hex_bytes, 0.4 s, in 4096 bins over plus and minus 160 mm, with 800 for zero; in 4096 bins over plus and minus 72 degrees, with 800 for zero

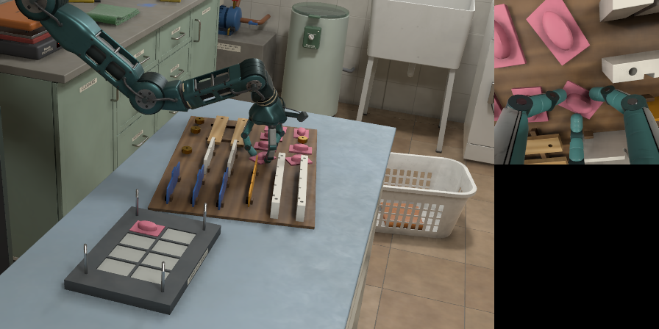R 105 775 1679, 0 100 1, -70 1 -72, 39, tips 0 -25 152, 25 15 153, -25 14 153. Base. Camera 800, 3 44 90, 100 -8 0

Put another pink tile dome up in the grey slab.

8047FE789800800800D7C8008197F179F7C27E186D7BC7DB800800800
